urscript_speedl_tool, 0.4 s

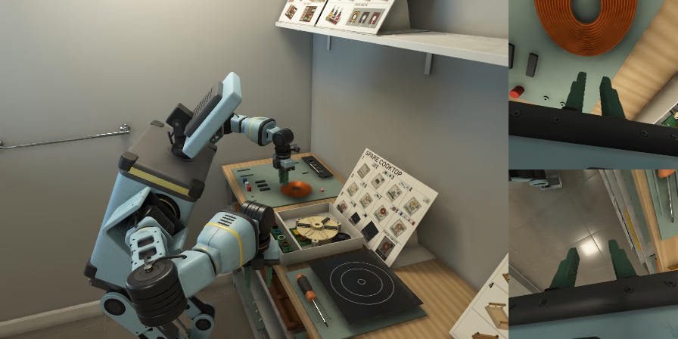R -17 704 807, -1 100 1, 100 1 1, 44. L 100 762 1520, 0 100 0, 46 0 -89, 22. Base. Camera 855, -2 42 91, 100 4 0

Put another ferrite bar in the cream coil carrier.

speedl(in_tool([0.000, 0.000, 0.000, 0.00, 0.00, 0.00]), a=5) # right
rq_move(153) # right
speedl(in_tool([-0.009, -0.231, 0.000, 0.01, 0.00, 0.26]), a=5) # left
rq_move(205) # left
set_base([0.000, 0.000, 0.000])
